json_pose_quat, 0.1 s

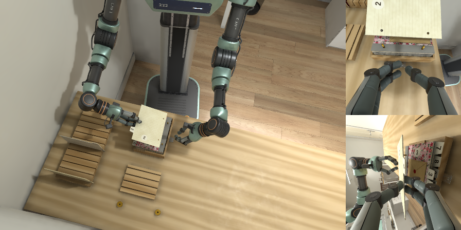R 497 -153 132, 13 90 -42, 1 -43 -90, 0, tips 0 -7 144, 12 6 146, -12 6 146. L 526 41 87, -10 -61 -79, -99 17 0, 6, tips 0 12 145, 12 -11 147, -12 -11 146. Base. Camera 972 -15 1245, -43 1 -90, -7 100 5
{"right": {"position": [0.497, -0.153, 0.132], "rotation": [0.535, -0.842, 0.028, -0.057], "gripper": 0.000, "thumb": [0.000, -0.007, 0.144], "index": [0.012, 0.006, 0.146], "middle": [-0.012, 0.006, 0.146]}, "left": {"position": [0.526, 0.041, 0.087], "rotation": [0.250, 0.609, -0.722, 0.211], "gripper": 0.006, "thumb": [0.000, 0.012, 0.145], "index": [0.012, -0.011, 0.147], "middle": [-0.012, -0.011, 0.146]}, "base": [0.000, 0.000, 0.000]}

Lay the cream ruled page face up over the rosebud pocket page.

{"right": {"position": [0.497, -0.152, 0.121], "rotation": [0.540, -0.838, 0.063, -0.047], "thumb": [0.000, 0.014, 0.132], "index": [0.012, -0.010, 0.137], "middle": [-0.012, -0.012, 0.137]}, "left": {"position": [0.527, 0.041, 0.087]}}
